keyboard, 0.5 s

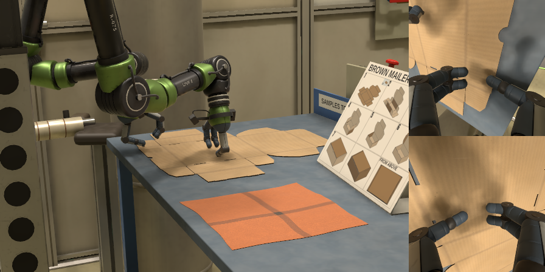R 12 524 1878, -11 94 31, -33 -33 88, 29, tips 0 -23 130, 12 23 131, -12 23 131. L -176 502 1933, 43 89 16, -84 45 -31, 29, tips 0 24 130, 12 -22 130, -12 -23 131. Base. Camera 536, -1 25 97, 100 4 0

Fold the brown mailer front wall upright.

R> d1 r19 s2 k1 q3 l1 z70 thumb 0 -41 11 index 0 30 16 middle 0 30 16 L> a19 r1 w5 i1 l3 x1
